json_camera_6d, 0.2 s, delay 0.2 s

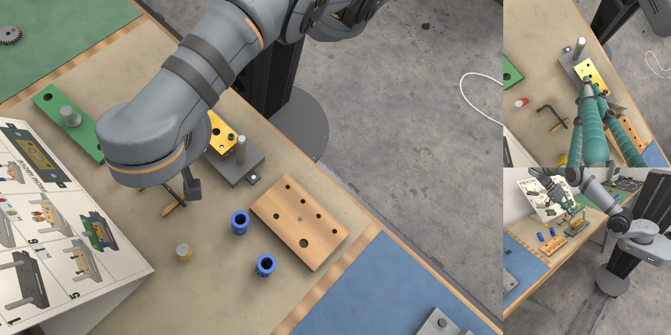R -104 -80 656, 1 -18 98, 53 -83 -16, 15. Base. Camera 1564, 5 -39 -92
{"arm": {"position": [-0.104, -0.080, 0.656], "rotation": [-0.849, -0.522, -0.086, 0.529, -0.833, -0.163], "gripper": 0.015}, "base": [0.000, 0.000, 0.000]}

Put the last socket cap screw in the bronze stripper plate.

{"arm": {"position": [-0.101, -0.124, 0.656], "rotation": [-0.631, -0.719, -0.292, 0.775, -0.562, -0.290], "gripper": 0.000}, "base": [0.000, 0.000, 0.000]}
